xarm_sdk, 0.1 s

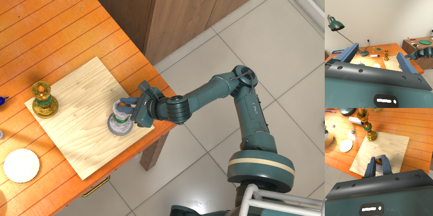R 462 -351 183, 74 -14 -66, -18 -98 0, 18. L 435 83 493, 67 -74 -7, -73 -62 -29, 110. Base. Camera 410 213 1687, -4 -36 -93, -97 -19 12
right.set_servo_cartesian([461.8, -351.1, 183.1, 179.9, -48.6, -10.4])
right.set_gripper_position(138)
left.set_servo_cartesian([435.3, 83.3, 493.5, -103.3, -72.5, -125.5])
left.set_gripper_position(850)
base.move(0.0, 0.0, 0.0)

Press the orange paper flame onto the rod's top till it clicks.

right.set_servo_cartesian([461.5, -351.4, 176.5, 179.9, -48.6, -10.4])
right.set_gripper_position(108)
base.move(-0.1, 0.1, 0.0)
